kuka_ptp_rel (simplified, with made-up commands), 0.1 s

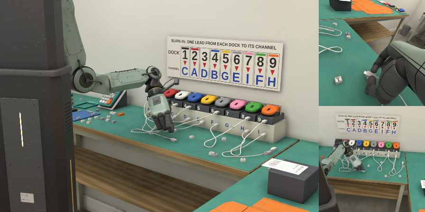R joints 39 8 84 -40 -104 136, 309 -388 35, 5 -35 -94, -99 -11 -1, 1, tips 22 42 128, 24 70 131, 8 54 76, -14 51 68. Torso joints 735. Base. Camera -1298 -672 552, 95 20 -24, 21 -98 0

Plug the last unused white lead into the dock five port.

PTP_REL {A1 -0.14, A2 0.46, A3 0.01, A4 -0.21, A5 1.69, A6 -3.23}
GRIP(0.0)
SET_thumb({thumb_x 0.0, thumb_y -2.0, thumb_z 1.0})
SET_index({index_x 0.0, index_y 2.0, index_z 1.0})
